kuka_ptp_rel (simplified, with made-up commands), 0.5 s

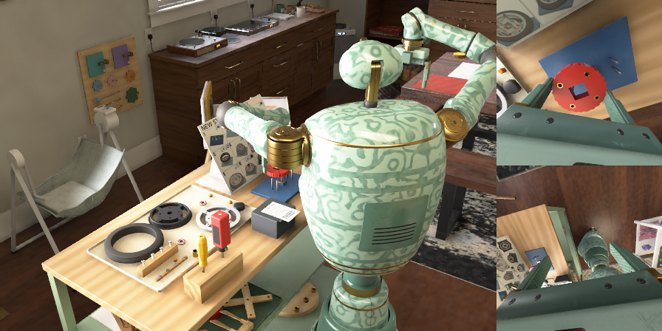R joints 141 54 -108 101 -110 133 -135, 408 -300 449, 0 0 -100, -74 -67 0, 110. L joints 95 25 -113 82 117 -81 84, 520 147 102, 0 1 -100, 9 -100 -1, 93. Torso joints 386. Base. Camera -1166 571 1050, 87 -16 -47, -20 -98 -3

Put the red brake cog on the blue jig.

R: PTP_REL {A1 -0.02, A2 0.03, A3 -0.05, A4 -0.06, A5 -0.02, A6 -0.02, A7 -0.09}
L: PTP_REL {A1 -1.03, A2 -3.87, A3 0.73, A4 -4.41, A5 0.92, A6 -0.63, A7 -0.24}
L: GRIP(82.5)
